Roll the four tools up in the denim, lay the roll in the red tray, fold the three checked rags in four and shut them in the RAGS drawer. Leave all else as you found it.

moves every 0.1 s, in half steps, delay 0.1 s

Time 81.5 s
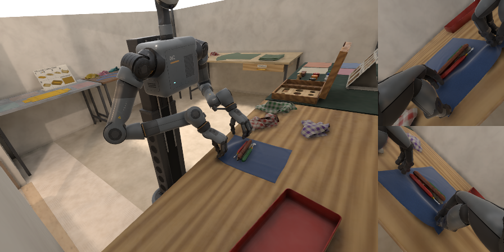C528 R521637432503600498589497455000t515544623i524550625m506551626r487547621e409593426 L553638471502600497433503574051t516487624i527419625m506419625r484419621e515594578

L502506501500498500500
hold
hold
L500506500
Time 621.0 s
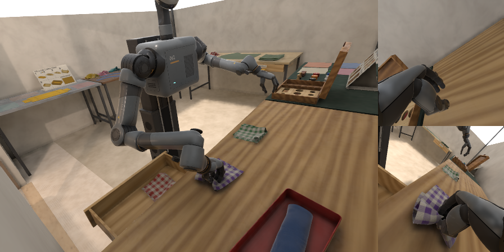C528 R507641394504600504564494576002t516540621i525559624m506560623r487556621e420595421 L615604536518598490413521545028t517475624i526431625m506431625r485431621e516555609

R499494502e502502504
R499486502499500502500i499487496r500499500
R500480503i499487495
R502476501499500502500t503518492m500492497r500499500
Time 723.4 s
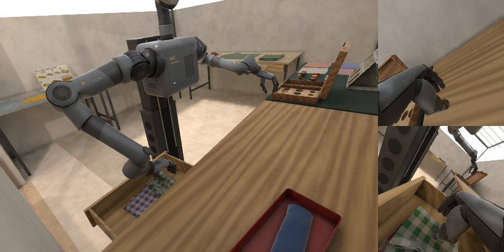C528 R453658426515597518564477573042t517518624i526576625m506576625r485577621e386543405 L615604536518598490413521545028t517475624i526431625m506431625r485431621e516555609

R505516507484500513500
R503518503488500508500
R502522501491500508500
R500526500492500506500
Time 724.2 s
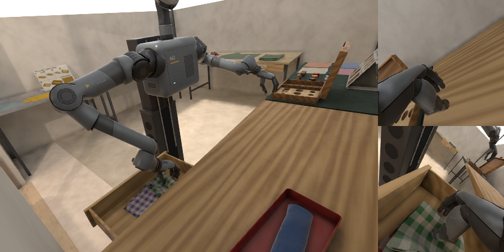C528 R454665427502600503566497575042t517517624i526576625m506576625r485577621e390545401 L615604536518598490413521545028t517475624i526431625m506431625r485431621e516555609

hold
R498502499t500503500i500497500m500497500r500497500
R497502497501500498500t500505500i499492500m500492500r500494500
R495502496t500505500i500495500m500495500
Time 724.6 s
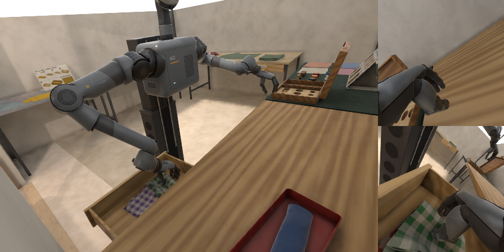C528 R454665427501600502566497575041t517518624i526575625m506576625r485576621e390545401 L615604536518598490413521545028t517475624i526431625m506431625r485431621e516555609

R495502496501500498500t500504500i500495500m500495500r501494500
R497500495503500497500t500504500i500496500m500496500r500495500
R497500495503500497500t500504500m500496500
R497502495t500504500
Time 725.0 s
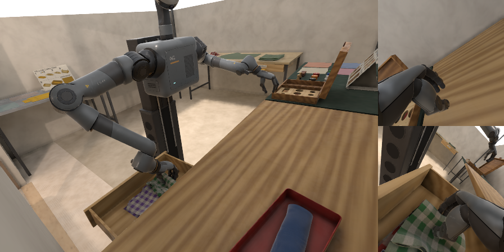C528 R453665426503600504566495575029t517523624i525568625m506569625r486568621e390544401 L615604536518598490413521545028t517475624i526431625m506431625r485431621e516555609

R497502495504500498500t500503499i500498499r501494500
R495502496t500507498i500495499m500498499r501494500
R495502496503500497500t500508498i500494499m500497499
R497502497
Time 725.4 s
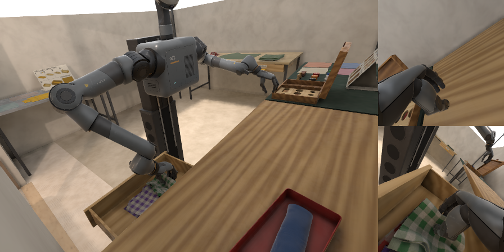C528 R452665425505600506566493575020t517528623i525564624m506566624r486563621e389545402 L615604536518598490413521545028t517475624i526431625m506431625r485431621e516555609

Rm500498500r500498500e504496495
R500502497t500500501
R500502497t500498501i500501501r500498500
Rr500498500
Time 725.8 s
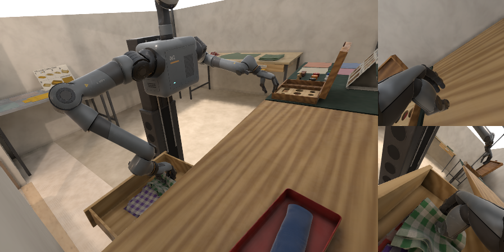C528 R452665424506600506565491575011t517534622i525560623m506563624r486560621e389544401 L615604536518598490413521545028t517475624i526431625m506431625r485431621e516555609

Rm500499500r500498500
Rt500498501
Rt500503499i500497499m500498500r500499500
Rt501509497i500494498m500497499r500499500
R500500500t501513496i499492498m500496499
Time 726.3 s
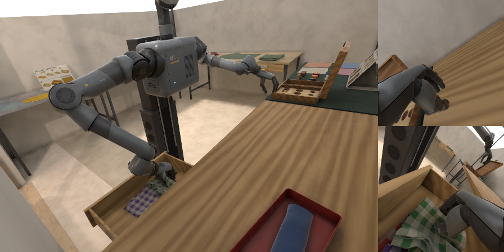C528 R452665424506600506565491575011t517533622i525560624m506561624r487557621e389544401 L615604536518598490413521545028t517475624i526431625m506431625r485431621e516555609

hold
R500500500499500502500m500497500r500499500
R500500500t501507498i500495498r500498500
Ri500494498m500497499
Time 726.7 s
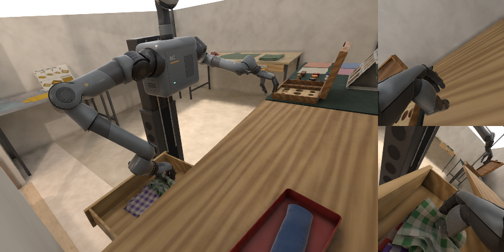C528 R451665424505600506566492575002t517539621i524557624m506559624r487557621e389544401 L615604536518598490413521545028t517475624i526431625m506431625r485431621e516555609

Rt501508498m500497499r500498499
R500500500499500502500
Rm500497499
Rt501508497i499493498r500499500
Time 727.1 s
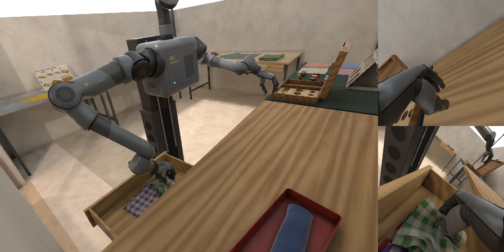C528 R451664424504600505566493575002t517539621i524557624m506558624r487554621e390543401 L615604536518598490413521545028t517475624i526431625m506431625r485431621e516555609

Rm500496499
Rt501509497
R500500500r500499500
R500496500i499492498
R498490499r500499500
R497484497t501510497i499492497m500496499r500499500
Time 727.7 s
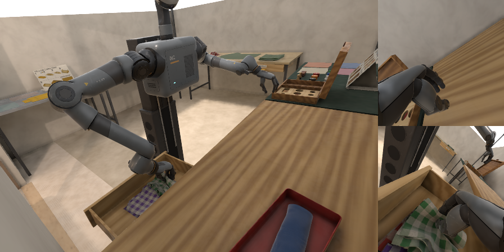C528 R451664424504600505566493575001t517539622i524556624m506557624r487553621e390542401 L615604536518598490413521545028t517475624i526431625m506431625r485431621e516555609

R498480499499500502500r500498500
R498480499
R498484499t501511496i499492497m500496498
R498488499
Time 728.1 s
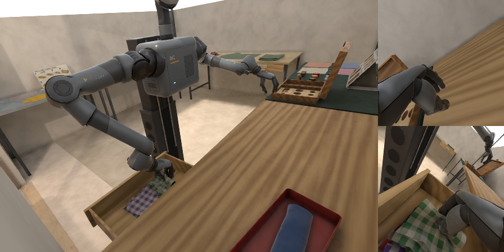C528 R451659424503600505566494575001t517539622i524556624m506557624r487552621e390537399 L615604536518598490413521545028t517475624i526431625m506431625r485431621e516555609

R498494499
R498498499
hold
hold
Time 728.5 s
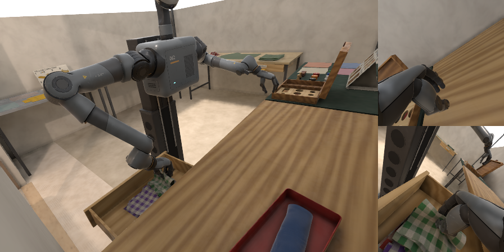C528 R451657423503600505566494575001t517539622i524556624m506557624r487551621e391535399 L615604536518598490413521545028t517475624i526431625m506431625r485431621e516555609

hold
R501496498
R498488496
R497478495501500498500
R494472495503500497500
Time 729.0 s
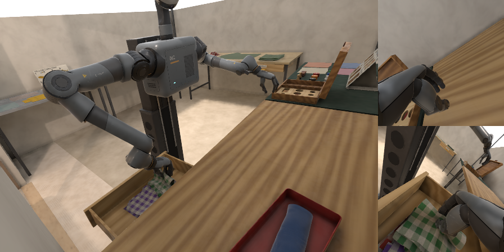C528 R451656423504600505566494575001t517539622i524556624m506557624r487551621e391533398 L615604536518598490413521545028t517475624i526431625m506431625r485431621e516555609

R494470495503500497500
R494470495504500498500
R495470493505500497500
R495468493505500497500
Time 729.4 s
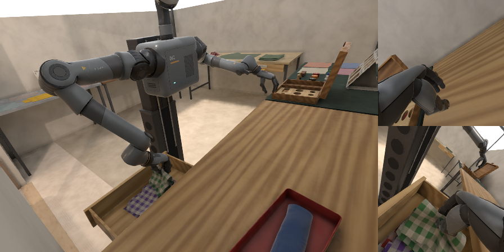C528 R449649422505600506566492575001t517539622i524556624m506557624r487551621e393525397 L615604536518598490413521545028t517475624i526431625m506431625r485431621e516555609

R495468493505500497500
R495472496505500497500
R497480497
R498488499503500497500
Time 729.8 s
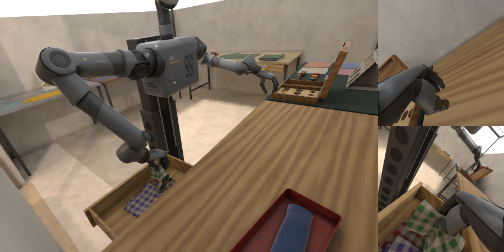C528 R449642421508599510565487574001t517539622i524556624m506557624r487551621e397517396 L615604536518598490413521545028t517475624i526431625m506431625r485431621e516555609

R500492497
R498494499
R497494500503498500500
R498494499
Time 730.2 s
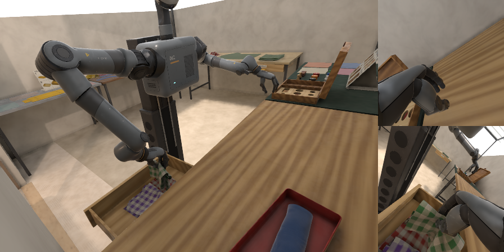C528 R448639420510599511565485574001t517539622i524556624m506557624r487551621e400513395 L615604536518598490413521545028t517475624i526431625m506431625r485431621e516555609

R500492497501500498500
R498490496
R497490497501500498500
R498494499503500497500
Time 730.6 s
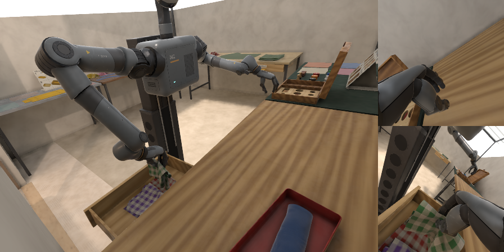C528 R448637420510599512565484574001t517539622i524556624m506557624r487551621e401511394 L615604536518598490413521545028t517475624i526431625m506431625r485431621e515554609

R500498500 Le502508504
Le502508504
hold
hold
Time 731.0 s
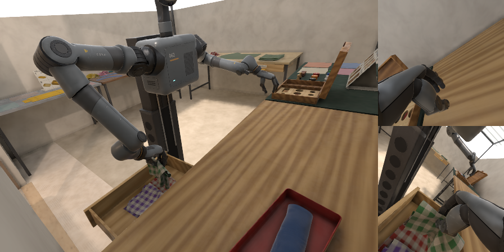C528 R448636420512598513564482574001t517539622i524556624m506557624r487551621e400511395 L615604536518598490413521545028t517475624i526431625m506431625r485431621e515554609

hold
hold
hold
hold
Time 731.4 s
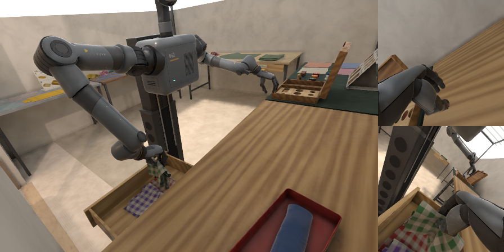C528 R448636420512598513565482574001t517539622i524556624m506557624r487551621e400511395 L615604536518598490413521545028t517475624i526431625m506431625r485431621e515554609

hold
hold
hold
hold
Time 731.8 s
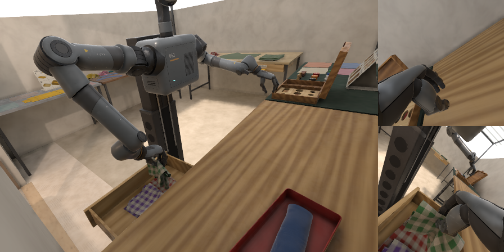C528 R448636420512598513565482574001t517539622i524556624m506557624r487551621e400511395 L615604536518598490413521545028t517475624i526431625m506431625r485431621e515554609

hold
hold
hold
R499508502503500500500e438530537
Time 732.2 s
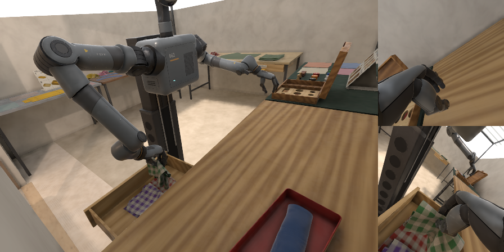C528 R448636420512598513565482574001t517539622i524556624m506557624r487551621e400511395 L615604536518598490413521545028t517475624i526431625m506431625r485431621e515554609

R500518497500500500500e395564569
R495528490496502502500e426564553
R499534489
R498534487
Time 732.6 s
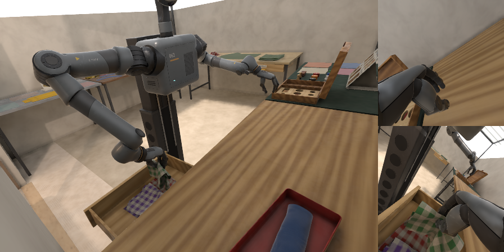C528 R448639419511598514565482574001t517539622i524556624m506557624r487551621e386521404 L615604537518598490413521545028t517475624i526431625m506431625r485431621e515554609

R494528485
R490522484500500500500
R483518483501500498500
R481514479503500497500
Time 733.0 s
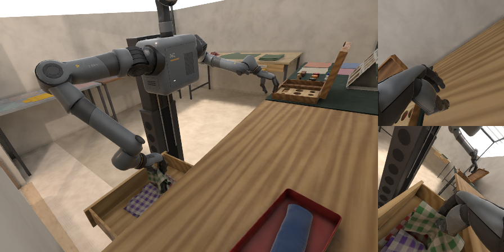C528 R447644417511598514565483574001t517539622i524556624m506557624r487551621e384527406 L615604536518598490413521545028t517475624i526431625m506431625r485431621e515554609

R481514473504500495500
R482514472504500495500
R481514473505500497500
R479512475505500497500
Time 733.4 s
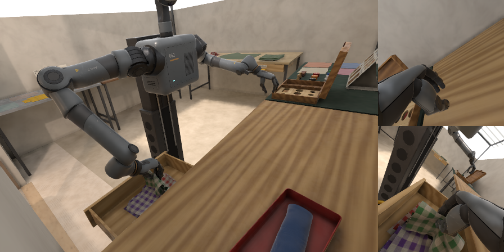C528 R442647411514598516564479574001t517539622i524556624m506557624r487551621e382533408 L615604536518598490413521545028t517475624i526431625m506431625r485431621e515554609

R479514475504500495500
R481514476504500495500
R482514475504500498500
R482516475504500498500
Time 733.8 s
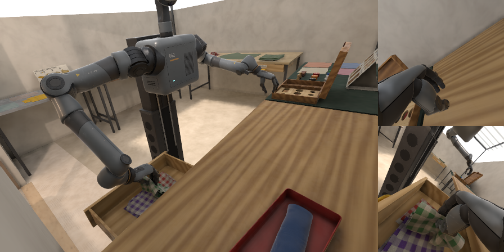C528 R439649407517597519564474573001t517539622i524556624m506557624r487551621e381538411 L615604536518598490413521545028t517475624i526431625m506431625r485431621e515554609

R482516475505500497500
R481516476504500495500
R481518476504500495500
R482518477
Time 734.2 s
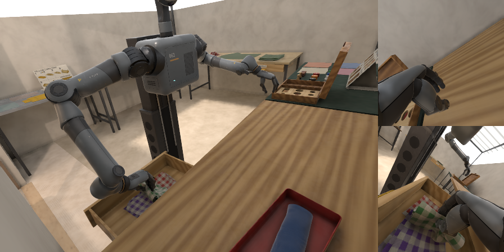C528 R434652401520595523563470572001t517539622i524556624m506557624r487551621e381545411 L615604536518598490413521545028t517475624i526431625m506431625r485431621e515554609

R484518476504500498500
R482518477
R484520479501500498500
R486522480
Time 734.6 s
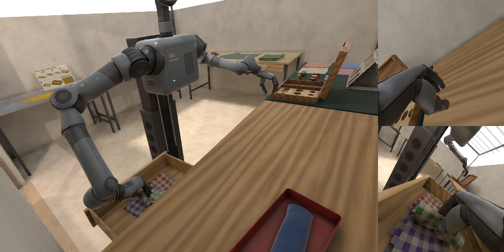C528 R430656396522594526562466571001t517539622i524556624m506557624r487551621e383551411 L615604536518598490413521545028t517475624i526431625m506431625r485431621e515554609

R487524481
R489520485
R492516491
hold
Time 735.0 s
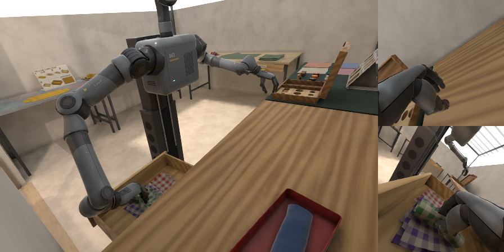C528 R428660392522594526562466571001t517539622i524556624m506557624r487551621e386556411 L615604536518598490413521545028t517475624i526431625m506431625r485431621e515554609

R498504499
R500502500
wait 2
Rt501507498i500495498m500498499r500503501
R497500497t500495500i501505500m500507500r499510501
R497498495499500502500t500483501i501516500m500516500r498521501
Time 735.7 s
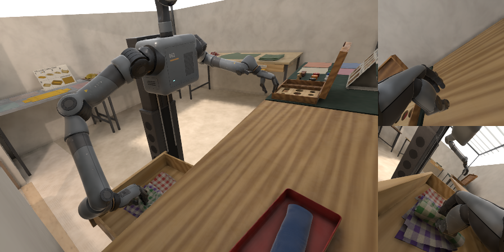C528 R427661391522594526562466571001t517539622i524556624m506557624r487552621e387557411 L615604536518598490413521545028t517475624i526431625m506431625r485431621e515554609

R497498495t500480501i502518500m500516500r499516500
R497498495497500503500m500511500r499509499
R494498495m500505500r499507499
R494496495496500502500
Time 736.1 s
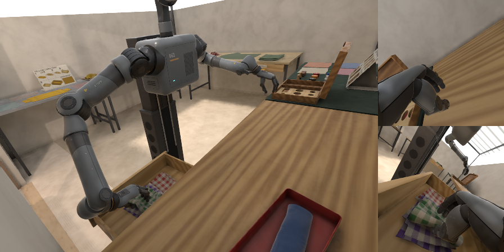C528 R426660390521595525562468571036t517521623i526574624m506573624r485570621e386556411 L615604536518598490413521545028t517475624i526431625m506431625r485431621e515554609

R494498495496500502500
R495498496r500501500
R498498496499500502500
R498500496
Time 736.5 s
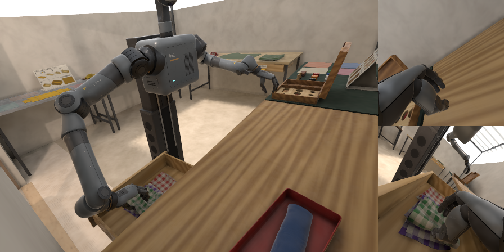C528 R425659389520595523563470572040t517519623i526575624m506575624r485576621e385554411 L615604536518598490413521545028t517475624i526431625m506431625r485431621e515554609

hold
hold
R500500500
R497494497497500503500
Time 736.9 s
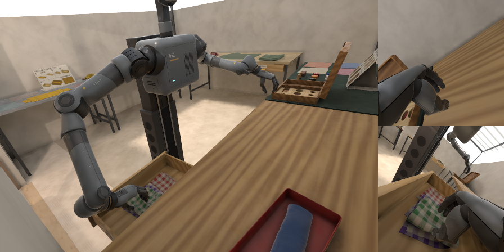C528 R425659389519596522563471572040t517518623i526575624m506575624r485575621e385554411 L615604536518598490413521545028t517475624i526431625m506431625r485431621e515554609

R495486493495500506500
R494476492492500506500
R491468492492500506500
R491464495492500506500
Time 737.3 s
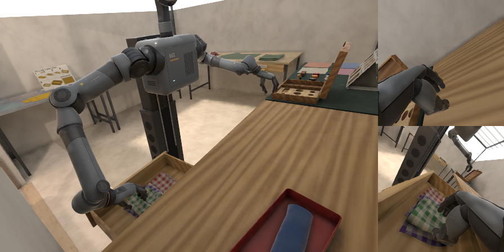C528 R423655387515597518564476573040t517518623i526575624m506575624r485575621e384549410 L615604536518598490413521545028t517475624i526431625m506431625r485431621e515554609

R494464498492502506500
R497464500492504506500e491440495
R497464500495504506500e495438493
R497470503497502503500
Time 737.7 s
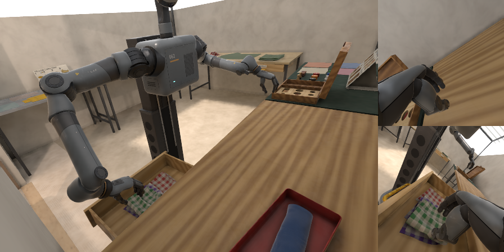C528 R422648386511599512566484573040t517518623i526575624m506575624r485575621e381537410 L615604536518598490413521545028t517475624i526431625m506431625r485431621e515555609

R499478502499502502500
R499490502
hold
hold
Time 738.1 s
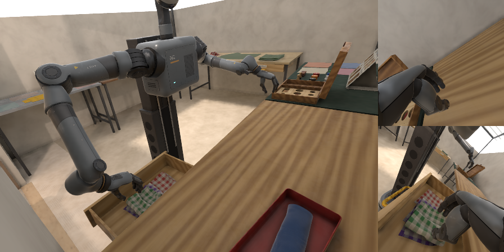C528 R422642387509599511568486572040t517518623i526575624m506575624r485575621e381530410 L615604536518598490413521545028t517475624i526431625m506431625r485431621e515555609

hold
hold
R506510508499500502500t500502500i500498500m500498500r500497500
R516518516496500502500i500499500m500499500
R523526525493500505500t500508500i500496500m500498500
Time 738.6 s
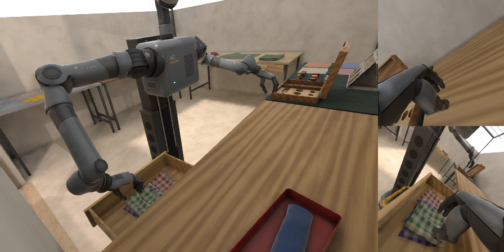C528 R423644388509599510568487572039t517519623i526574624m506574624r485574621e381530410 L615604536518598490413521545028t517475624i526431625m506431625r485431621e515555609

R530530530494500508500t500500501i500501500m500501500e506500490
R530532530495500506500t500506500i500497500m500498500e509500489
R528532526493500505500t500498500i500499500
R522532524495500503500t500505499i500497500m500499500
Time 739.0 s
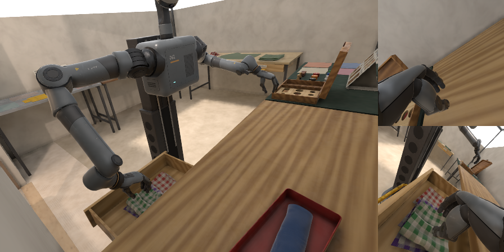C528 R428650393504600506568493573032t517524623i526572624m506573624r485573621e382530408 L615604536518598490413521545028t517475624i526431625m506431625r485431621e515555609

R517530520495500503500t500497500i500500501
R511528512496502505500i500501500
R508526506497502503500i500501500
R503524503496500502500
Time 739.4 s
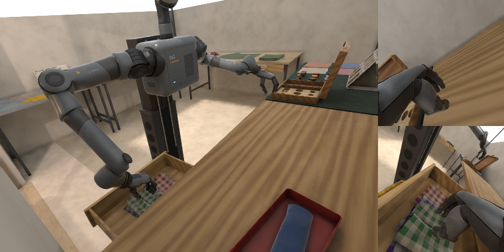C528 R432656397501600502569498573034t517522623i526572625m506572624r485573621e383534407 L615604536518598490413521545028t517475624i526431625m506431625r485431621e515555609

R502524501
R499522502497500503500
R500520500
R502520501499500502500
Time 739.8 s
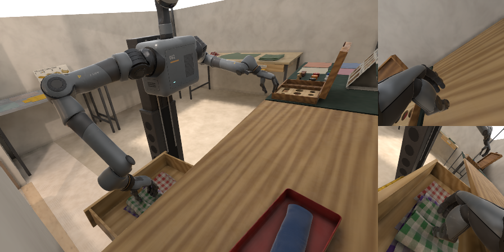C528 R432660397500600500568500573034t517521623i526572625m506573624r485573621e383538408 L615604536518598490413521545028t517475624i526431625m506431625r485431621e515555609

R500520500
R500514500497500500500
R500510500
R500506500
